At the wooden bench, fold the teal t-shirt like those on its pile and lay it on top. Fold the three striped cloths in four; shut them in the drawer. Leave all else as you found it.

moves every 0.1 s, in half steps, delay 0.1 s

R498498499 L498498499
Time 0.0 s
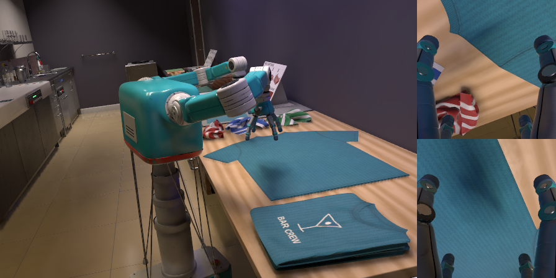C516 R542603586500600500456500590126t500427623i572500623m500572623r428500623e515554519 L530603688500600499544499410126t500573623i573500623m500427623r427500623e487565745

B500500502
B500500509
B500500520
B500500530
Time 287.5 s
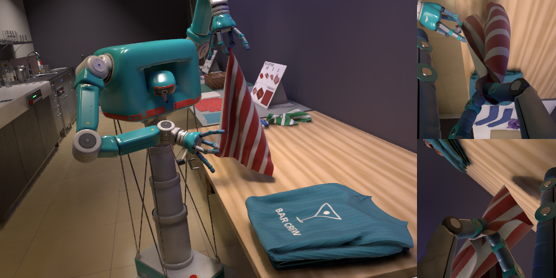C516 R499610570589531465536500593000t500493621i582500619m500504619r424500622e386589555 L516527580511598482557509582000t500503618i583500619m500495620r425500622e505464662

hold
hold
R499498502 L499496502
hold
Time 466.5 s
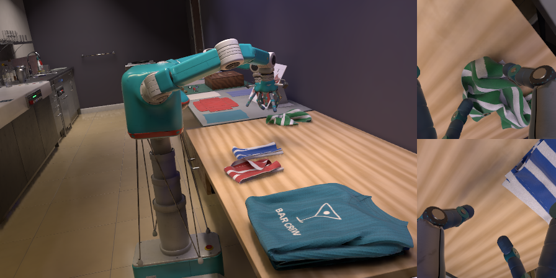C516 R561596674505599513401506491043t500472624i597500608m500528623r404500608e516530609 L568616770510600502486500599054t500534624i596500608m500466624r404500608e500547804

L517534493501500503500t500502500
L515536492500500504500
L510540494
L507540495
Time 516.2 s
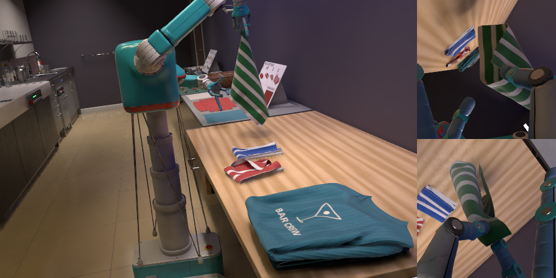C516 R540514713506599516599491514000t500496619i583500619m500504620r421500621e505479642 L511596761549527417586500551046t500530623i596500609m500470623r404500608e418570831

hold
hold
hold
hold
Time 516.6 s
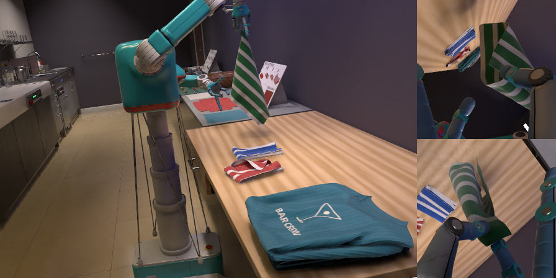C516 R540514713506599516599491514000t500496619i583500619m500504620r421500621e505479642 L511596761549527417586500551046t500530623i596500609m500470623r404500608e418570831

hold
hold
hold
hold
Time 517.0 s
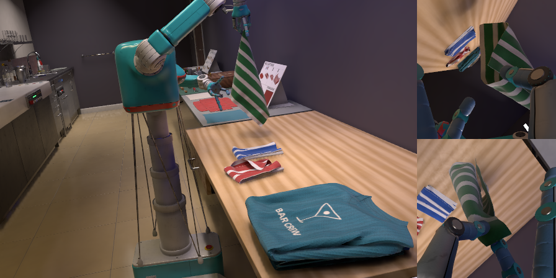C516 R540514713506599516599491514000t500496619i583500619m500504620r421500621e505479642 L511596761549527417586500551046t500530623i596500609m500470623r404500608e418570831

hold
hold
hold
hold
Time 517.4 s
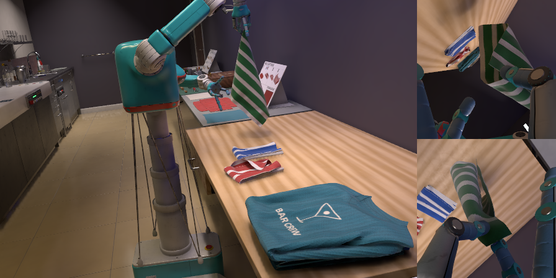C516 R540514713506599516599491514000t500496619i583500619m500504620r421500621e505479642 L511596761549527417586500551046t500530623i596500609m500470623r404500608e418570831

hold
hold
hold
hold
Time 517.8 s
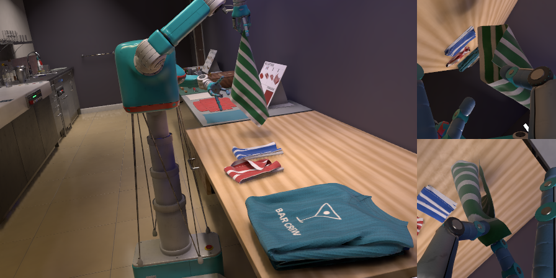C516 R540514713506599516599491514000t500496619i583500619m500504620r421500621e505479642 L511596761549527417586500551046t500530623i596500609m500470623r404500608e418570831

hold
hold
hold
hold
